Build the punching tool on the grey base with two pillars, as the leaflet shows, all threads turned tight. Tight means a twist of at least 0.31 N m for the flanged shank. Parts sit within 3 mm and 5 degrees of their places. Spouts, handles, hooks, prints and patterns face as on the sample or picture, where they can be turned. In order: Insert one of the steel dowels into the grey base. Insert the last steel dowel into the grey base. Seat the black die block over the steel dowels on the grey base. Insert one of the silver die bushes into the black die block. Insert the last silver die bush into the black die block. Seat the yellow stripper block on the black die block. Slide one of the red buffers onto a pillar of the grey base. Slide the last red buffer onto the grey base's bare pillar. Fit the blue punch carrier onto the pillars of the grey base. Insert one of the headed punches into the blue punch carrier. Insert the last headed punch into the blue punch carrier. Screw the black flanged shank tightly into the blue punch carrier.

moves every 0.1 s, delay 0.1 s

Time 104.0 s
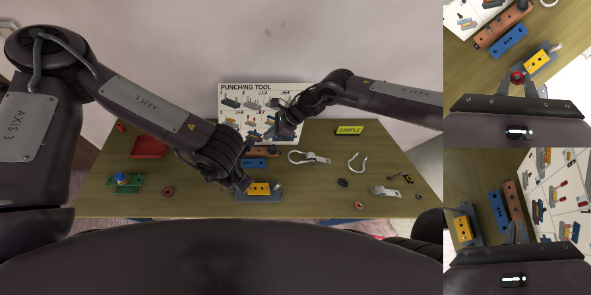C558 R548630346458591509520500598007e618544280 L519627299527592529572500431028e439535309 E500557

L506506496500501500500
hold
hold
hold
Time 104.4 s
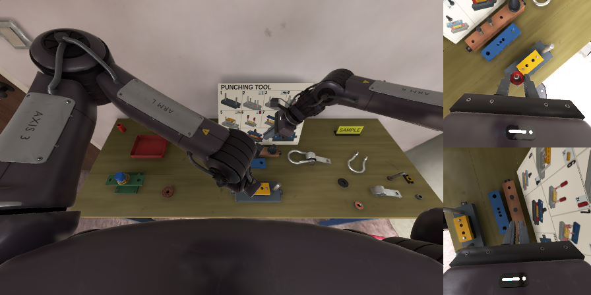C558 R548630346458591509520500598007e618544280 L523628297528592528571500429028e444537309 E500557

hold
L499500499
hold
hold
L499499499
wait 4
L499502499501500500500
L499504499
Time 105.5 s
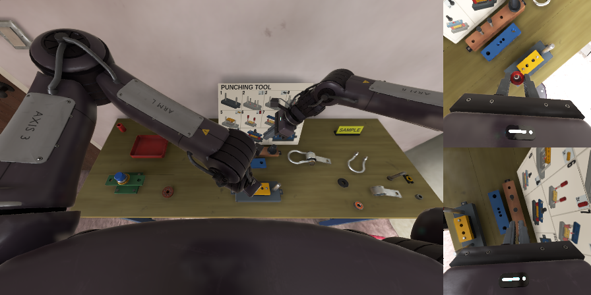C558 R548630346458591509520500598007e618544280 L523629297528592528571500429028e443537309 E500557

L499505499
L499505498
L499507498
L499509499
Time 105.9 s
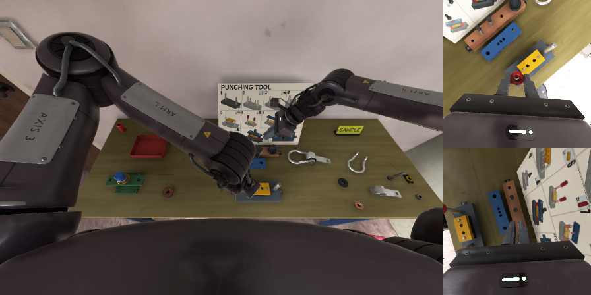C558 R548630346458591509520500598007e618544280 L523631297528592528571500429028e444538310 E500557

L499511499e501505501
L499512499e502505501
L499515499
L499518499
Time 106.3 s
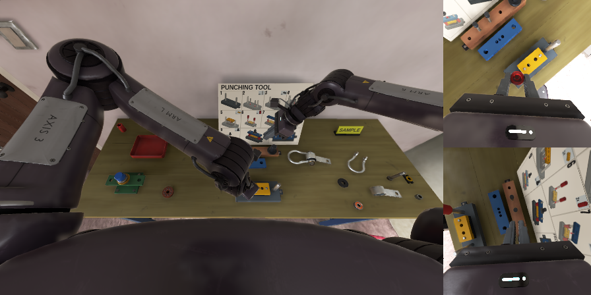C558 R548630346458591509520500598007e618544280 L523636297528592528571500429028e445541310 E500557

L499520499
L499520499
L499519499
L499518498
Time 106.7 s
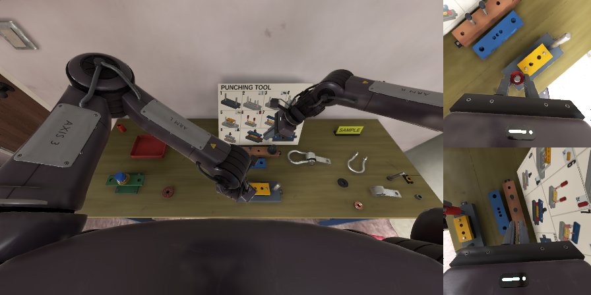C558 R548630346458591509520500598007e618544280 L523645297528592528571500429028e447547311 E500557

L499514498
L499508499
L498503500
hold
